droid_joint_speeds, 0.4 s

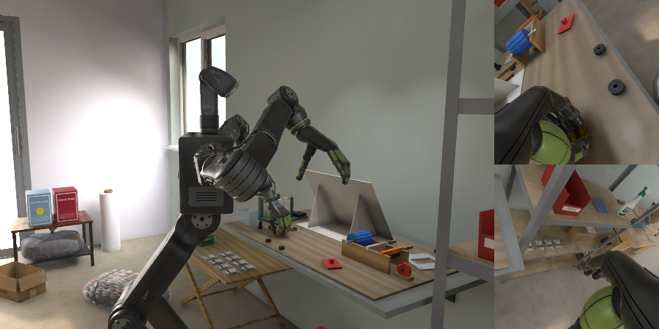R joints 100 80 -53 135 -92 111 -112, 327 -329 386, 0 0 -100, 94 -34 0, 96, tips 15 -12 123, 21 106 124, 4 106 125, -13 107 122, -28 104 102. L joints -35 111 -23 117 20 12 44, 292 358 27, 0 0 -100, -60 80 -1, 16, tips 16 -35 122, 21 -65 125, 4 -67 125, -12 -67 122, -28 -69 109. Torso joints 424. Base. Camera 84 -1394 571, 4 99 -14, 100 -4 0

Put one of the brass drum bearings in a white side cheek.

[0.00, 0.00, 0.00, 0.00, 0.00, 0.00, 0.00, 0.00, 0.000, 0.000, 0.000, 0.000, 0.000, 0.000, 0.000, 0.000, 0.000, 0.000, 0.000, 0.000, 0.000, 0.000, 0.000, 0.00, -0.01, 0.00, 0.00, 0.00, 0.00, 0.00, 0.75, -0.002, 0.008, 0.002, 0.000, 0.001, -0.002, 0.000, 0.005, -0.002, 0.000, -0.001, 0.000, 0.000, 0.002, 0.000, 0.000, 0.000, 0.000, 0.000]
